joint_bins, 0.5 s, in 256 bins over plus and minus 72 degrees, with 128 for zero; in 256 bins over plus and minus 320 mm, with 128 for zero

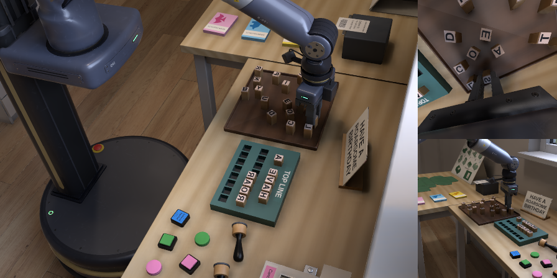R joints -2 77 43 0 60 13, 685 18 36, 0 0 -100, 20 98 0, 17. Torso joints 547. Base. Camera 850 -839 869, -33 62 -72, 92 37 -10

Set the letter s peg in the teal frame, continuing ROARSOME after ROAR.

128 123 130 128 131 128 0 128 128 128 128
